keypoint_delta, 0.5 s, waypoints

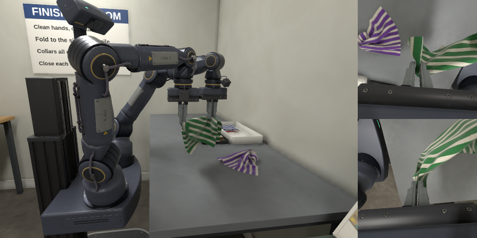R 16 164 695, 0 100 0, 99 0 11, 2. L 141 167 795, 0 100 0, -95 0 -32, 9. Base. Camera 401, 0 22 97, 100 -1 0

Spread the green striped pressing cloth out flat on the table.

R500500500495500499504500500 L500497502467499489532499510 B500500500
